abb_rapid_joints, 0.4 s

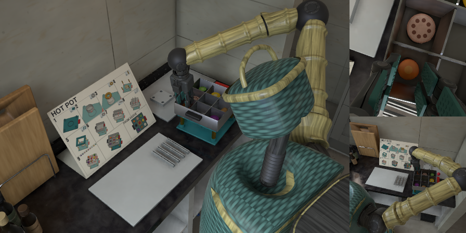R joints 135 45 46 119 -75 -77 134, 646 -250 166, 6 -19 -98, -96 -28 -1, 33. Torso joints 509. Base. Camera -230 523 1121, 58 -47 -67, -64 -77 -1
MoveAbsJ [135.4,45.0,46.2,119.1,-75.3,-77.1,133.9], vmax, fine, tool0;
g_MoveTo 33.0;
Set_torso [508.6];
Set_base [0.0,0.0,0.0];

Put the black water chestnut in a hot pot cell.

MoveAbsJ [136.0,45.0,46.7,110.8,-73.0,-80.3,126.1], vmax, fine, tool0;
g_MoveTo 39.2;
Set_base [0.0,0.1,0.0];
